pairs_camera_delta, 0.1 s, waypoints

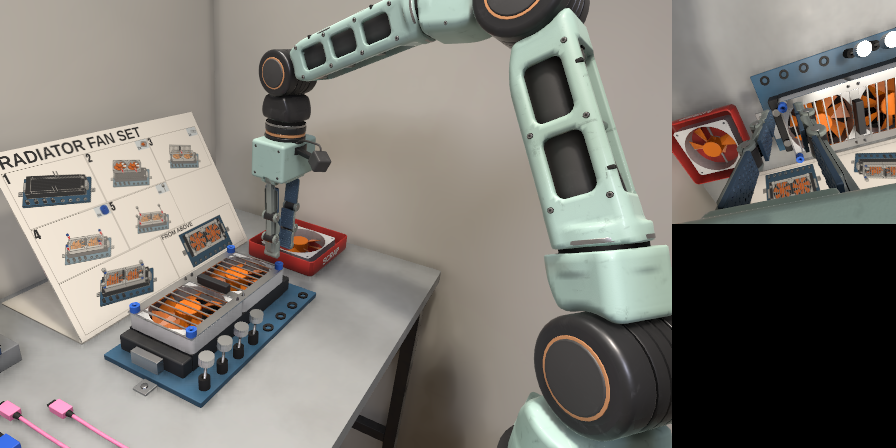R -97 28 833, -10 90 42, -48 33 -81, 30. Base. Camera 505, 9 -90 -42

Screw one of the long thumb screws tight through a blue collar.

position x=-8 y=+27 z=-79 rotation rx=+7.9 ry=-53.4 rz=-23.5 | base forward=-1 left=+0 turn_left=+0.0
